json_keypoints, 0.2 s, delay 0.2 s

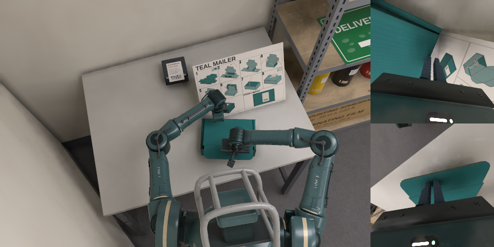R 403 -4 931, 11 1 -99, -2 100 1, 9. L 594 78 891, 14 -1 -99, 97 19 13, 8. Base. Camera -157 45 2324, 44 11 -89, 9 -99 -8
{"right": {"points": [390.2, -4.6, 1050.5, 403.2, -18.1, 931.1, 402.6, 10.9, 931.3]}, "left": {"points": [577.8, 79.8, 1009.6, 608.0, 81.0, 892.7, 581.0, 75.9, 888.9]}, "base": [0.0, 0.0, 0.000]}

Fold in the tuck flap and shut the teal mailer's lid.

{"right": {"points": [371.1, -4.5, 973.8, 383.7, -18.3, 854.3, 383.0, 11.2, 854.5]}, "left": {"points": [577.8, 81.3, 998.3, 608.3, 82.9, 881.4, 579.9, 77.3, 877.5]}, "base": [-0.1, 0.0, 0.000]}
